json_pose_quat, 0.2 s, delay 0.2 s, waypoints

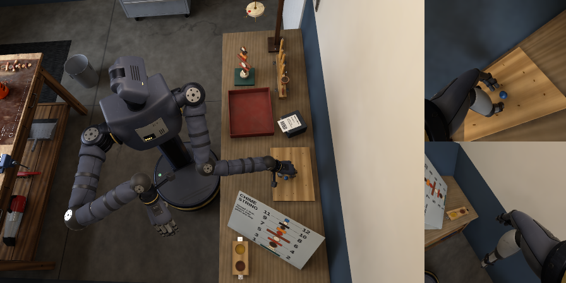R 496 -74 1263, 0 0 -100, 100 0 0, 96, tips 15 -12 123, 21 106 124, 4 106 125, -13 107 122, -28 104 102. L 476 512 840, 0 0 -100, -39 -92 0, 35, tips 15 -22 125, 24 -72 125, 6 -72 125, -10 -40 66, -21 -39 60. Camera 783 125 2424, -39 7 -92, 43 90 -12
{"right": {"position": [0.496, -0.074, 1.263], "rotation": [0.000, 0.707, 0.707, 0.000], "gripper": 0.096, "thumb": [0.015, -0.012, 0.123], "index": [0.021, 0.106, 0.124], "middle": [0.004, 0.106, 0.125], "ring": [-0.013, 0.107, 0.122], "little": [-0.028, 0.104, 0.102]}, "left": {"position": [0.476, 0.512, 0.840], "rotation": [0.002, 0.980, -0.201, 0.000], "gripper": 0.035, "thumb": [0.015, -0.022, 0.125], "index": [0.024, -0.072, 0.125], "middle": [0.006, -0.072, 0.125], "ring": [-0.010, -0.040, 0.066], "little": [-0.021, -0.039, 0.060]}}

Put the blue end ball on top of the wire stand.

{"right": {"position": [0.497, -0.074, 1.263], "rotation": [0.000, 0.713, 0.701, 0.000]}, "left": {"position": [0.479, 0.513, 0.834], "rotation": [0.003, 0.981, -0.196, 0.004], "thumb": [0.015, -0.022, 0.124], "index": [0.023, -0.072, 0.125], "ring": [-0.010, -0.041, 0.066], "little": [-0.021, -0.039, 0.059]}}
